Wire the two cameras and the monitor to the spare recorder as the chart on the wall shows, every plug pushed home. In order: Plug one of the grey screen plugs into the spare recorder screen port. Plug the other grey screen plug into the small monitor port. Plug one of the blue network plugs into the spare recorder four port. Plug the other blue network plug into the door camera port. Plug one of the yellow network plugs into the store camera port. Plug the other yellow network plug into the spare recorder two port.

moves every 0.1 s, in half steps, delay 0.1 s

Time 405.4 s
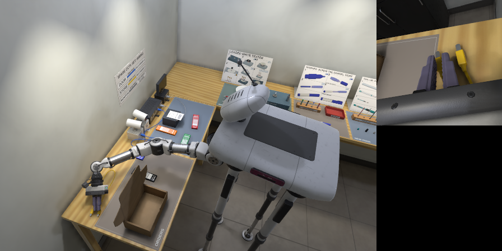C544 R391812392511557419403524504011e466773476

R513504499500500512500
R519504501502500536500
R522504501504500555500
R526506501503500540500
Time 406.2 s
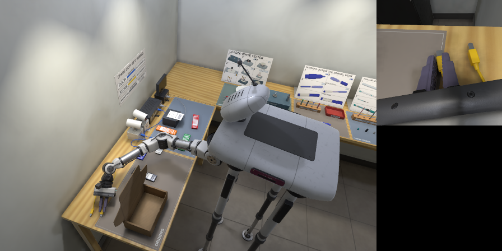C544 R397814391493559419400494504011e474776492

R500504500
R493506500
R486508499501500497500
R484512500500500493500
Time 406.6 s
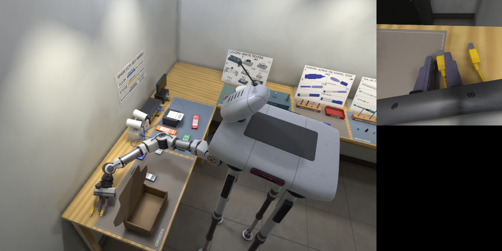C544 R397815391493559419400494504018e474776491

R489510502499500491482
R496506500500500493500
hold
hold
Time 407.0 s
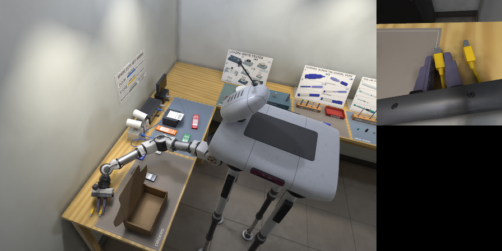C544 R395817391496559419400500504018e472777488

hold
hold
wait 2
R502472508500504500500
R509440523500508500500
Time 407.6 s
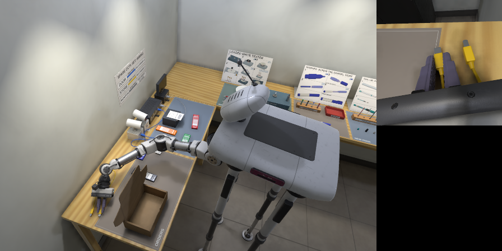C544 R394817391496559419400500504014e472777488

R521420552500516500500
R535418579500526500500
R539418595500532500500
R541420599499532498500e576432602
